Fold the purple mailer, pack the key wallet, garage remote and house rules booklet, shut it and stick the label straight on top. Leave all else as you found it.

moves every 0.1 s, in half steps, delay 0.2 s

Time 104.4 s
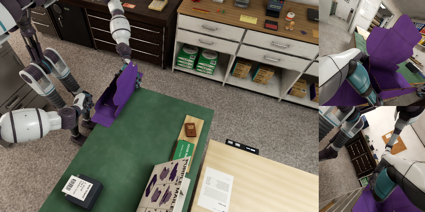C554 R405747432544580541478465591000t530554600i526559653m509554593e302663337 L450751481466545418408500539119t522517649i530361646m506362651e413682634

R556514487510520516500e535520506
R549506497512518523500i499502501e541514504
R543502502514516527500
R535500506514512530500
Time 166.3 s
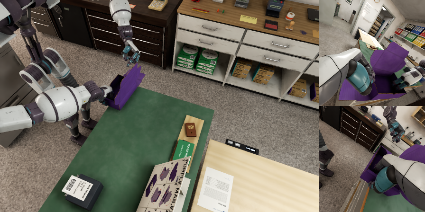C554 R424751440498600495535505594003t521548652i529573653m506572653e343658341 L454729502466545417407499537000t531445602i526437655m508446593e411652649

Ri500485494 L500442497
L501462498
L500468497
L501468498500500500500
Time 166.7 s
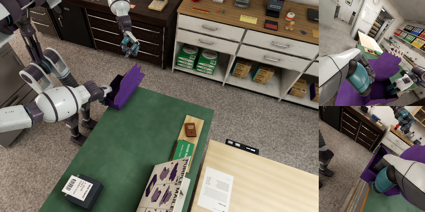C554 R423751440498600495535505594003t521548652i530573653m506572653e343658342 L454712502467545417407499537000t530446600i526440654m508445593e407643653

L498468499e502478504
L498470499e503476503
L500472500e503480503
L500478500e503484503
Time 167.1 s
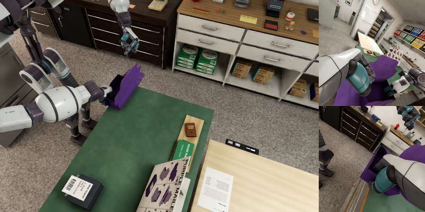C554 R423751440498600495535505594003t521548652i530573653m506572653e343658342 L454704502466545417407499537000t530446600i526440654m508445593e407639653

L500480500e503482503
Re502496501 L500474497e503476500
L498476499e504478501
L498480499e504482501
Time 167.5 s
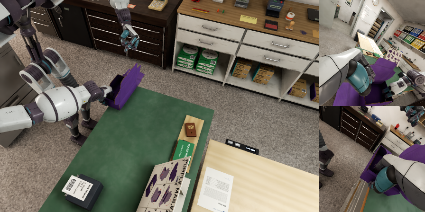C554 R423751440498600495535505594003t521548652i530573653m506572653e343658341 L454700502466545417407499537000t530446600i526440654m508445593e407635654

L500476500e503480503
L500478500e504476501
L500474500e502474501
L501462498e499470502
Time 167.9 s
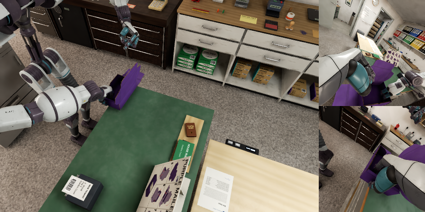C554 R423751440498600495535505594003t521548652i530573653m506572653e343658342 L454696502466545417407498537000t530446600i526440654m508445593e407631654

Rt501519493 L498474499e500478500
L500478497e500484500
L501472498e495490503
L501474498e489494504
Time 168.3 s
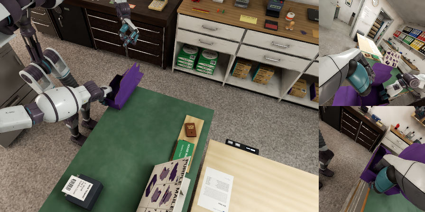C554 R423751440498600495535505594004t521548652i530572653m506572653e343658341 L454689502466545417407499537000t530446600i526440654m508445593e407626654

L500476500e488504505
L506474500e490506505
L526474501e498504499
L545472499
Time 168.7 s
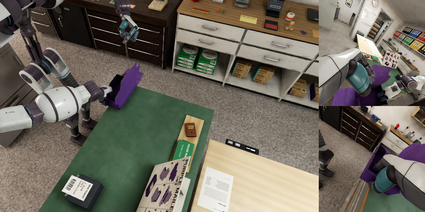C554 R424751440498600495535505594004t520548652i530572653m506572653e343658341 L454684502467545417407499537000t530446600i526440654m508445593e405625655

L557468498
L568464497
L578462498
L587456500500500500500e530500481
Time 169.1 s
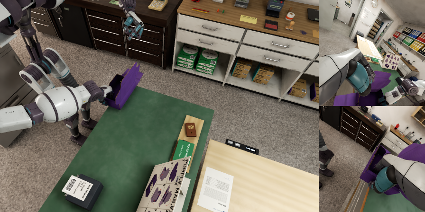C554 R424751440498600495535505594004t520548652i530572653m506572653e343659341 L463678502466545417407499537000t530446600i526440654m508445593e406626655

L589454500
L592454500
L591456498
L591454498
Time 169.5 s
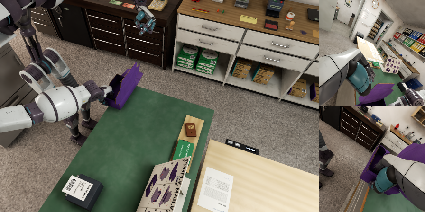C554 R424751440498600495535505594004t520548652i530572653m506572653e343658341 L481668501466545418407499538000t530446600i526440654m508445593e412625651

L589452500
L589452500e540482466
L587456500e541482464
L559468498
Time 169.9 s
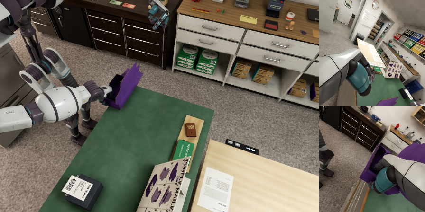C554 R423751440498600495535505594004t520548652i530572653m506572653e343658341 L500658501466545418407498538000t530446600i526440654m508445593e421624645

L525492498
hold
hold
hold
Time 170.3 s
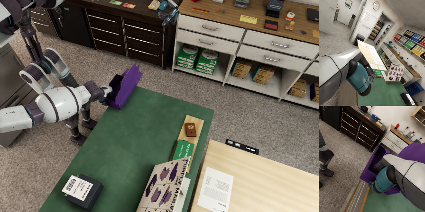C554 R424751440498600495535505594004t520548652i530572653m506572653e343658341 L510653501466545417407498537000t530446600i526440654m508445593e427621639

hold
L502502501
L502504501
hold
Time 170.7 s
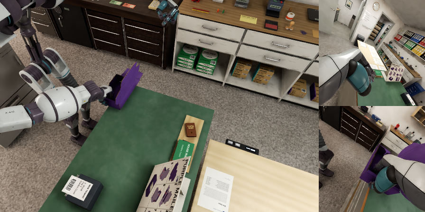C554 R423751440498600495535505594004t520548652i530572653m506572653e343658341 L510653501466545417407499537000t530446600i526440654m508445593e426621639

hold
hold
hold
Rt502519493m501493497 L497500497501502498500
L491502492507506495500
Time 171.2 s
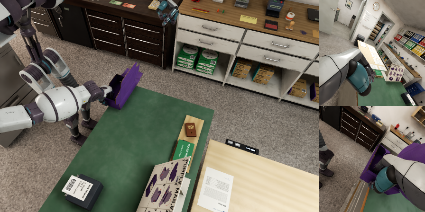C554 R423751440498600495535505594004t520548652i530572653m506572653e343658341 L510653501466545417407499537000t530446600i526440654m508445593e426621640

L482504487511510491500
L477506483513514488500e508504494
L473510482517518483500e509510492
L470514483522520480500e512510489
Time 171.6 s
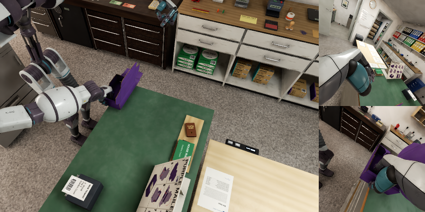C554 R424751440498600495535505594004t521548652i530572653m506572653e343658341 L508654500465549421409500541000t530446600i526440654m508445593e427620639

L470510483526520475500e512504489
L472516484529520472500e514506486
L479516488530520471500e516508485
L487510491532518469500e514506486
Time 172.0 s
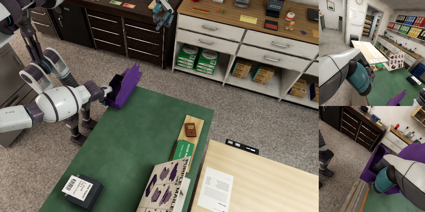C554 R423751440498600495535505594004t521548652i530572653m507572653e343658341 L501658497464568436416507554000t530446600i526440654m508445593e429622637

L495514496533516468500e517508483
L504508501533512465500e514510486
L512500505531508466500e514510483
L518496507528506466500e513510485
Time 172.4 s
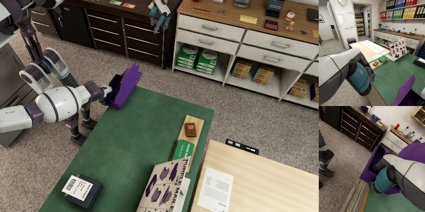C554 R423751440498600495535505594004t521548652i530572653m507572653e343658341 L499662496476587458426511566000t530446600i526440654m508445593e432624634

L522490508526502467500e513508485
L525490508523500470500e513510488
L523484507519498474500e511508491
L520484507515498479500e508506491
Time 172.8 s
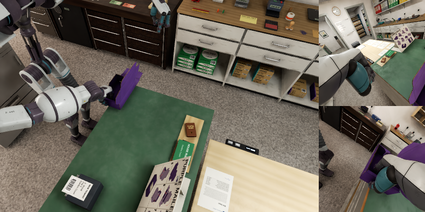C554 R423751440498600495535505594004t521548652i530572653m507572653e343658342 L504661499497597477431514570000t530446600i526440654m508445593e435626631

L516486506511498483500e505504494
L509490505506498490500e504502495
hold
L502498501501500498500
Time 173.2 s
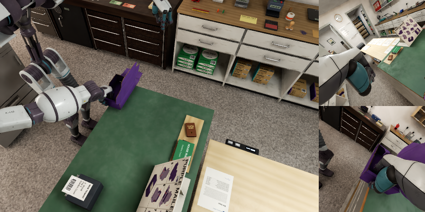C554 R424751440498600495535505594004t520548652i530572653m507572653e343658341 L508658500510599486432517571000t530446600i526440654m508445593e437627629

hold
hold
hold
L467522483500514503500
L435544468501530508500
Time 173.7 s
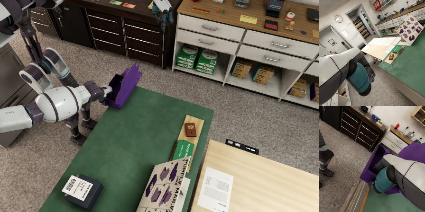C554 R423751440498600495535505594004t520548652i530572653m507572653e343658341 L509658501512599488432517571000t530446600i526440654m508445593e437627629

L419556463501538511500
L420552464501540511500
L422552462499540510500
L422550462499540510500
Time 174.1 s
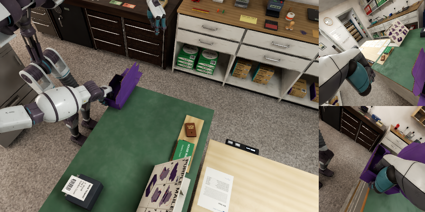C554 R423751440498600495535505594004t520548652i530572653m507572653e343658341 L498665496506599487444514582000t530446600i526440654m508445593e437630629

L419550463501540511500
Rt503519494i499485494 L420548464501540511500e515518479
L422548462498540512500e516520475
L424548459497540510500
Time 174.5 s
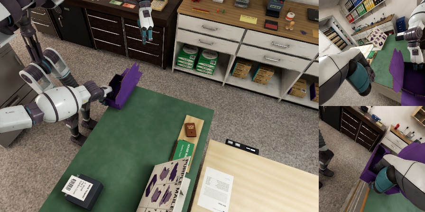C554 R423751440498600495535505594004t520548652i530572653m507572653e343658341 L482675488496599488468511594000t530446600i526440654m508445593e439635626

L425556455495538509500
L429564450492538509500
L437570444491536508500
L445576441489530507500e523554448
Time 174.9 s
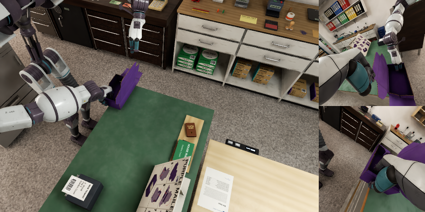C554 R423751440498600495535505594004t520548653i529572653m507572653e343658342 L465686479487598489495511599000t530446600i526440654m508445593e443640620

L454580437485524506500e517558452
L459584437482518503500e511564457
L465588436479510500500
L469586437476502498500
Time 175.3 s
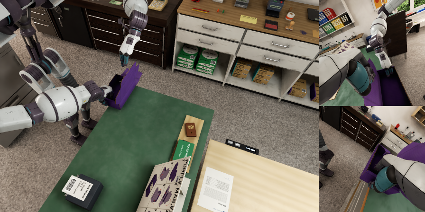C554 R423751440498600495535505594004t520548653i529572653m507572653e344658342 L454699469480597486515517597000t530446600i526440654m508445593e448651610

L474584438471492494500
L474580438469484490500e478570489
L475568442472482490500e481558489
L478556445478484492500e487546481
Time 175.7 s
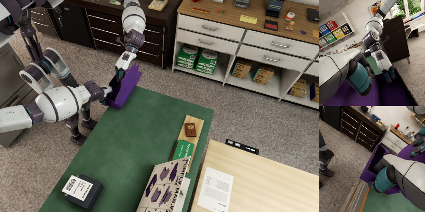C554 R424751440498600495535505594004t520548653i529572653m507572653e343658341 L447719453480593470520534592000t530446600i526440654m508445593e447667603

L486544446487490494500e497536469
L490534450e507526461
L496520468
L499506489498498499500
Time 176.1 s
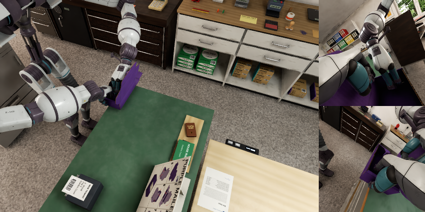C554 R423751440498600495535505594004t520548653i529572653m507572653e343658341 L443732440489589455513546588000t530446600i526440654m508445593e444677598

hold
hold
hold
hold
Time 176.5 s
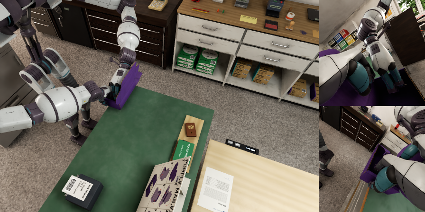C554 R424751440498600495535505594004t520548653i529572653m507572653e343658341 L443734436490588454513547587000t530446600i526440654m508445593e445679594

hold
hold
L500498500
hold
